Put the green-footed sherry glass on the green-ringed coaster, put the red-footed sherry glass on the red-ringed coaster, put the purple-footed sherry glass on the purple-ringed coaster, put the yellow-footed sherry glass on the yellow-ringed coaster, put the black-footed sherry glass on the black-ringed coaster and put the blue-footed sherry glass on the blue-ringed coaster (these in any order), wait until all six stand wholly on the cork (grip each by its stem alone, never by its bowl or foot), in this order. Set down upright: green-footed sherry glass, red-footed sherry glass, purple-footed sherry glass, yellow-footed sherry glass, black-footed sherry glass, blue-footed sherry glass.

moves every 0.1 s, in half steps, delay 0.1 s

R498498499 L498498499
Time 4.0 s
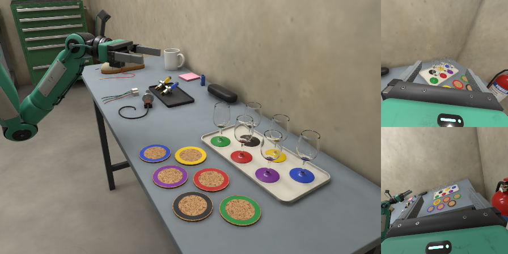C529 R435535311584508554551523417110e342608267 L474553451595507470471491405110e355614469

R498496499
R496488500e500490500 L497500501e492492494
R496480500e497482501 L496500500e481484488
R496472500e497474501 Le476476484
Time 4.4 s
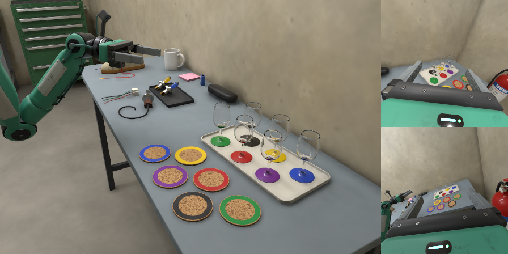C529 R435533311584508554551523417110e343607267 L474553451595507470471491405110e354614468

R496468498e497468501 Le475472481
R498462499e500464500 Le473466480
R498462499e500462500 L498498499e473464482
R497464501e498466499 Le476466486
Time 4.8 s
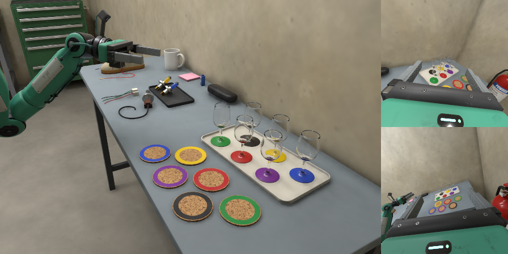C529 R435525311584508554551523417110e342599267 L474553451595507470471491405110e347606464

R496468500e498470499 Le479470487
R496474498e499476502 L497496501e485476489
R498482499e499484502 Le492484492
hold
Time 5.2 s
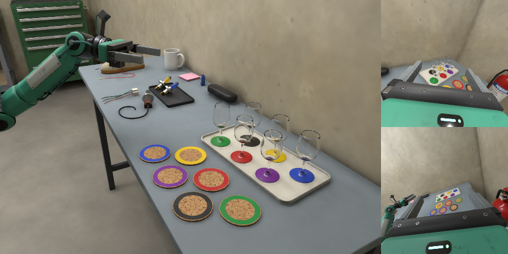C529 R435520311584508554551523417110e342593267 L474553451595507470471491405110e344601461

hold
hold
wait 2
Le492488520
Le479466556
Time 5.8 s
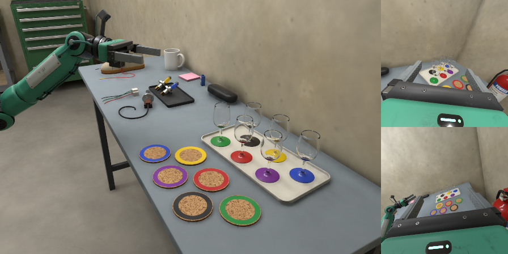C529 R435520311584508554551523417110e342593267 L474553451595507470471491405110e343600463

L496500500e472450577
Le473444580
Le479440576
Le485440572
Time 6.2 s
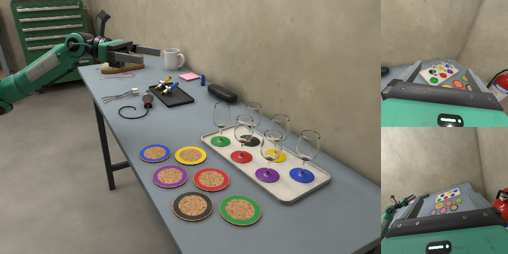C529 R435520311584508554551523417110e342593267 L473553451595507470471491405110e338591475

Le488442564
L496498500e493452549
Le497474527
hold
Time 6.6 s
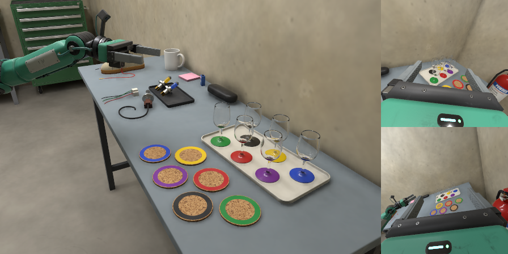C529 R435520311584508554551523417110e342593267 L474553451595507470471491405110e336579489

hold
L498498499
hold
L501502498500500500484
L508514497501502503500
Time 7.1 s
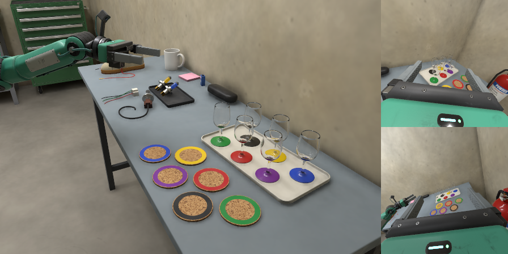C529 R436520311584508554551523417110e343593267 L474553451595507470471491405110e336578490

L519532495504502506467
L528550494507504509500e529498514
L534564492508506512484e535492519
L538576492508506512500e541492521
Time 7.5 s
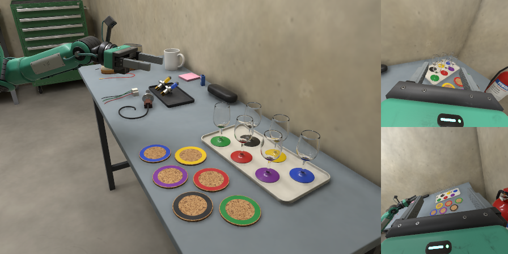C529 R435520311584508554551523417110e342593267 L478560450594512469470493405077e340579491

L542584493510506513484
L542586493511506515500
L542586493511506515500
L542584493509508515500
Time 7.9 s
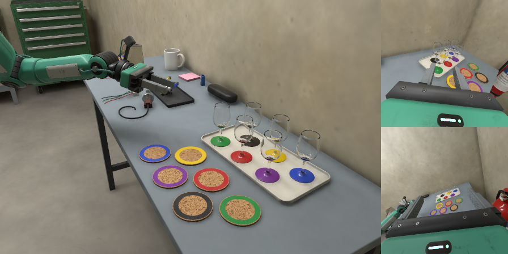C529 R436520311584508554551523417110e342593267 L488580448591525466465496406044e352578496

L542582493511508515500e565488520
L545578490511506515500e569492516
L547572487509506515500e573498506
R496498498 L548558483508506512500e572500499
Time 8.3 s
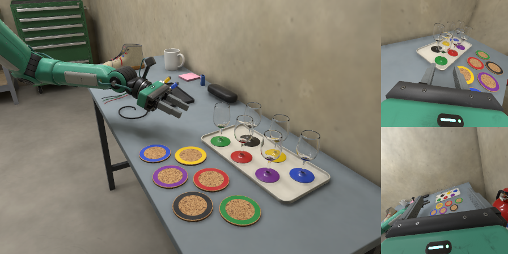C529 R435520311584508554551523417110e342593267 L497596447586535463461499408044e362576499

L546544482507504509500e565504494
L539528484506502507500
L530516486
L519506491
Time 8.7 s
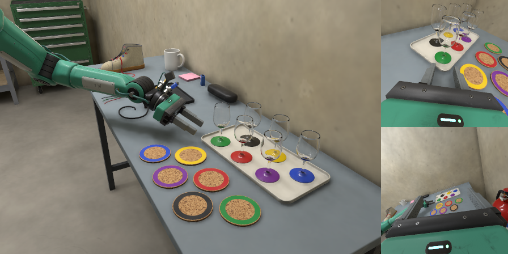C529 R436520311584508554551523417110e342593267 L509607443582544463459500409044e378577497

L509502495
hold
L498498499
hold
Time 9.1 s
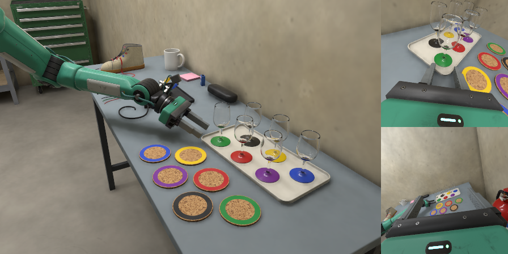C529 R435520311584508554551523417110e342593267 L511608442582544463459500409044e379578497

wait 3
L496494498
L494494498
hold
hold
